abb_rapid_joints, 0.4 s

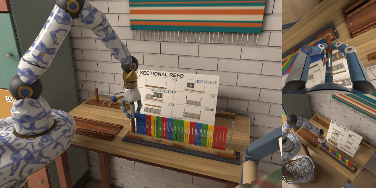R joints 28 30 5 117 -2 34 -72, 436 -160 121, 2 2 -100, 64 76 3, 11, tips 0 -12 146, 11 7 146, -13 8 146. Torso joints 585. Base. Camera -270 -881 664, 67 63 -39, 67 -74 -3
MoveAbsJ [28.4,29.6,5.2,116.7,-1.6,33.5,-72.4], vmax, fine, tool0;
g_MoveTo 11.2;
Set_thumb [0.0,-12.5,145.5];
Set_index [11.2,6.6,145.9];
Set_middle [-13.2,7.7,145.5];
Set_torso [585.4];
Set_base [0.0,0.0,0.0];

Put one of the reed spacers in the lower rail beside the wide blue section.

MoveAbsJ [28.5,29.8,5.1,116.8,-1.6,33.2,-72.5], vmax, fine, tool0;
g_MoveTo 13.5;
Set_thumb [0.0,-13.4,145.1];
Set_index [12.6,7.9,146.0];
Set_middle [-14.1,7.9,145.5];
Set_base [0.0,0.2,0.0];
